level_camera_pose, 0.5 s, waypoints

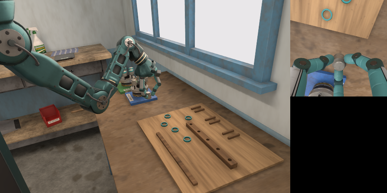R -26 392 854, 0 100 0, -100 0 -6, 23, tips 0 -19 152, 18 11 152, -16 9 152. Base. Camera 498, -4 43 90, 99 10 0
R494598464500600500400500494023t500500500i500500500m500500500 B500500500

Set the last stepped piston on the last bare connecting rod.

R475584505499600500400499496008t500509496i487492493m512493493
